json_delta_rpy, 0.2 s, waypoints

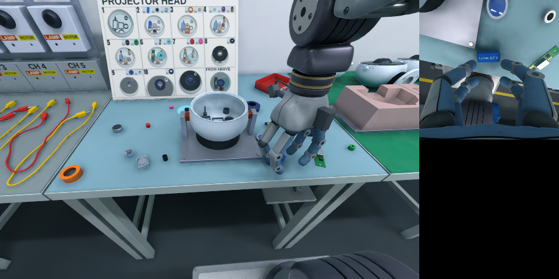R 540 5 797, -11 -3 -99, 29 -96 0, 42, tips 18 -29 147, 18 29 147, -18 29 147, -18 -29 147. Base. Head -4 43. Camera 317 184 1071, 73 -5 -68, -7 -100 0

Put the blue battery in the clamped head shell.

{"arm": {"position": {"x": 0.0, "y": 0.0, "z": -14.0}, "rotation": {"roll": 0.0, "pitch": 0.1, "yaw": 0.6}, "grip": 0.28, "thumb": {"thumb_x": 0.0, "thumb_y": 3.0, "thumb_z": 0.0}, "index": {"index_x": 0.0, "index_y": -2.0, "index_z": 0.0}, "middle": {"middle_x": 0.0, "middle_y": -2.0, "middle_z": 0.0}, "ring": {"ring_x": 0.0, "ring_y": 2.0, "ring_z": 0.0}}, "head": {"pan": -0.1, "tilt": 0.0}}
